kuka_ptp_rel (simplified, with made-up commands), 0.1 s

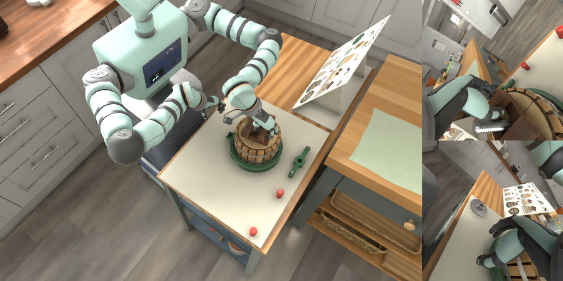R joints 106 49 -92 138 70 -55 70, 332 17 121, 6 -1 -100, 31 95 0, 49, tips 12 9 105, 20 70 105, 5 70 106. L joints 96 30 -62 92 104 -137 133, 555 26 197, -6 15 -99, -97 -22 2, 20, tips 13 -24 105, 20 -56 105, 5 -56 105. Torso joints 198. Base. Camera 793 -448 1016, -37 35 -86, 75 65 -6

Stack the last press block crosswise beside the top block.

R: GRIP(49.3)
L: PTP_REL {A1 -0.55, A2 -0.07, A3 0.01, A4 0.20, A5 -0.58, A6 0.13, A7 -0.04}
L: GRIP(4.9)
